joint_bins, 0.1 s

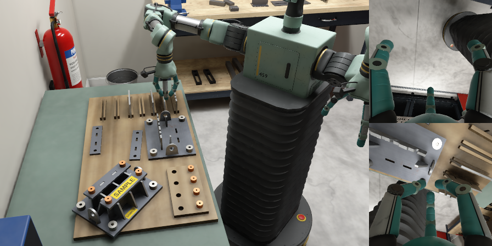R joints 113 73 -104 131 -116 111 -19, 346 -335 1003, 1 2 -100, -75 -66 -2, 21, tips 0 -19 146, 16 9 146, -16 9 146. L joints 142 67 -105 115 -115 145 -97, 333 360 1186, 0 0 -100, 0 -100 0, 142, tips 0 82 147, 71 -41 147, -71 -41 147. Torso joints 355. Base. Camera 1208 510 1753, -61 -53 -60, -65 76 -1

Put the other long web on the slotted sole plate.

130 133 127 131 127 130 103 38 128 128 128 128 128 128 128 128 128 128 128 128 128 128 128 128 255 128 128 128 128 128 128 128 128 128 128 128 128 128
